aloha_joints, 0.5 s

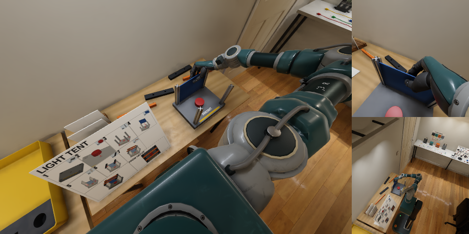R joints 80 95 -107 96 147 -34 -40, 439 -399 162, 2 51 -86, 99 14 10, 3, tips 16 36 124, 21 55 126, 5 53 124, -14 52 121, -27 51 109. Torso joints 740. Base. Head -35 63. Camera 102 -42 660, 36 -26 -90, -58 -81 0
[1.405, 1.661, -1.866, 1.672, 2.565, -0.590, -0.706, 0.03, 0.016, 0.036, 0.124, 0.021, 0.055, 0.126, 0.005, 0.053, 0.124, -0.014, 0.052, 0.121, -0.027, 0.051, 0.109, 0.740, 0.000, 0.000, 0.000, -0.619, 1.107]

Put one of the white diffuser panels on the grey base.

[1.405, 1.659, -1.866, 1.670, 2.566, -0.590, -0.706, 0.34, 0.015, 0.022, 0.124, 0.021, 0.071, 0.126, 0.005, 0.070, 0.125, -0.013, 0.070, 0.121, -0.028, 0.072, 0.109, 0.740, 0.000, 0.000, 0.000, -0.618, 1.107]
